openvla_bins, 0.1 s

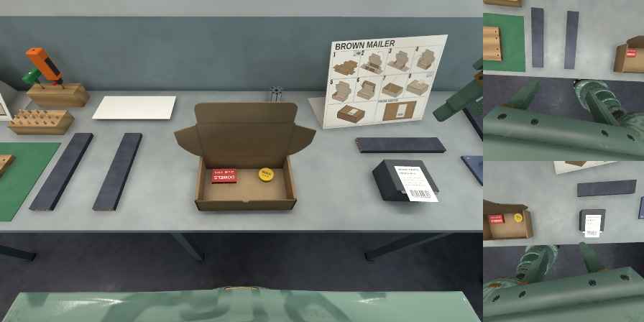R 360 -83 336, -3 42 91, 98 -15 10, 60. L -463 -39 310, 3 39 92, 99 14 -10, 90. Base. Head 0 55. Camera 601, 0 -57 -82

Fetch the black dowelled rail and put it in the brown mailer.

128 128 128 128 128 128 139 128 128 128 128 128 128 209 130 117 124 128 128
